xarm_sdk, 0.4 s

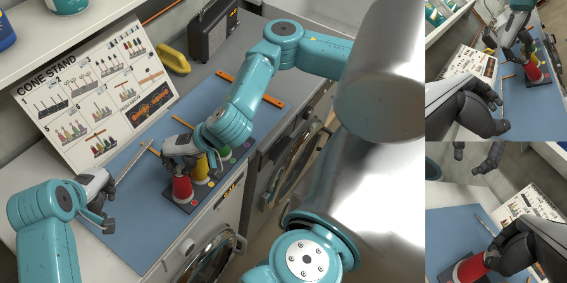R 413 129 152, 5 3 -100, 94 34 6, 9, tips 14 34 124, 21 57 125, 4 59 125. L 443 313 213, 0 0 -100, -57 82 0, 28, tips 15 -25 125, 21 -68 126, 4 -69 126. Base. Camera 64 435 859, 38 -47 -79, -78 -62 0
right.set_servo_cartesian([413.2, 129.0, 152.2, 176.6, -0.7, 109.8])
right.set_gripper_position(79)
right.move_thumb(14.4, 34.0, 123.5)
right.move_index(20.6, 56.5, 125.1)
right.move_middle(3.6, 59.3, 124.7)
left.set_servo_cartesian([442.7, 312.8, 213.4, 179.9, -0.2, -145.0])
left.set_gripper_position(247)
left.move_thumb(15.0, -25.4, 124.6)
left.move_index(21.1, -68.1, 125.7)
left.move_middle(3.7, -68.5, 125.6)
base.move(0.0, 0.0, 0.0)

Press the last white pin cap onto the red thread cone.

right.set_servo_cartesian([413.1, 128.8, 155.6, 177.2, -0.5, 109.8])
right.set_gripper_position(0)
right.move_thumb(15.4, 51.2, 117.5)
right.move_index(19.9, 45.1, 119.9)
right.move_middle(4.2, 52.6, 122.1)
left.set_servo_cartesian([443.4, 313.0, 212.9, 179.9, -0.3, -145.0])
left.set_gripper_position(252)
left.move_thumb(15.2, -25.1, 124.7)
left.move_index(21.0, -68.2, 125.7)
left.move_middle(3.7, -68.4, 125.6)
